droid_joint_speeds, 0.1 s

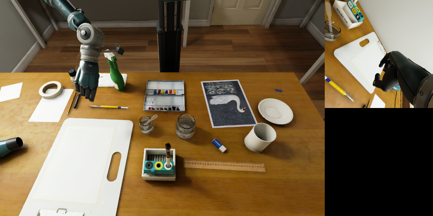R joints 69 93 -103 129 16 -52 63, 402 -384 175, 6 -32 -94, 100 2 6, 12, tips 17 28 107, 18 66 108, 7 44 74, -10 40 66, -21 39 59. Torso joints 765. Base. Camera 877 -151 685, -59 5 -80, 12 99 -3

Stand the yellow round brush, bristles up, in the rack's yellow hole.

[0.00, 0.00, 0.00, 0.01, 0.00, -0.01, 0.00, 0.88, 0.000, 0.000, 0.000, 0.000, 0.000, 0.000, 0.000, 0.000, 0.000, 0.000, 0.000, 0.000, 0.000, 0.000, 0.000, 0.000, -0.026, -0.153, -0.30]
